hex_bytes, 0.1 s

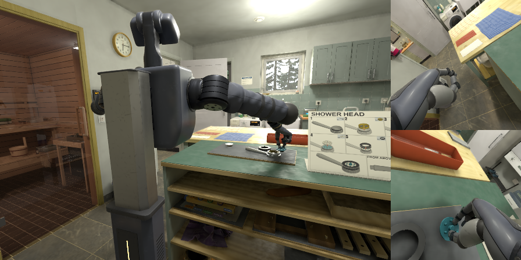R 525 298 1105, 0 100 0, 95 0 31, 6, tips 14 32 124, 15 62 126, 6 43 75, -10 41 66, -21 39 60. L -287 17 1265, 0 100 0, -34 0 -94, 0, tips 33 -78 95, 29 -110 122, 5 -40 64, -10 -38 59, -22 -37 55. Base. Camera 345, -1 16 99, 100 3 0

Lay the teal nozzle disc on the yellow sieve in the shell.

8067FC7DA800800800EE5800800800800800800800800800800800800800800800800800800800800800FFF800800800800800800800800800800800800800800800800800800
